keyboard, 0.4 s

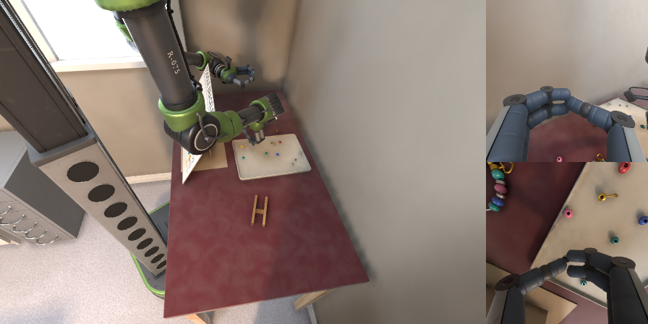R 51 692 696, -3 100 2, 73 4 -68, 0, tips 0 -9 129, 12 8 131, -12 6 129. L 64 521 916, 97 -5 -25, -24 19 -95, 0, tips 0 5 129, 12 -4 130, -12 -4 130. Base. Camera 732, 2 77 64, 100 -2 0

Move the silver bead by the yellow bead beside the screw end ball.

R> d34 s9 e15
